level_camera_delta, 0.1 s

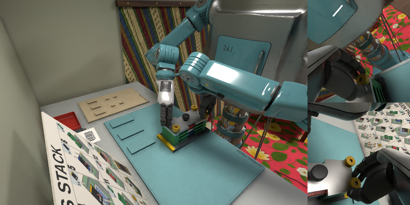R 45 344 454, 0 100 0, -15 0 -99, 23, tips 15 27 124, 24 65 125, 6 65 125. L 189 344 491, -1 100 0, -65 -1 -76, 22, tips 16 -29 124, 24 -66 125, 5 -66 125. Base. Camera 443, 0 52 86, 100 0 0

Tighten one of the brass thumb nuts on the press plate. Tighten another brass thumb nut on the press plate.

R500501500500500500503t500499500i500502500m500503500 L500500500500500500504t500502500i500498500m500497500 B500500500
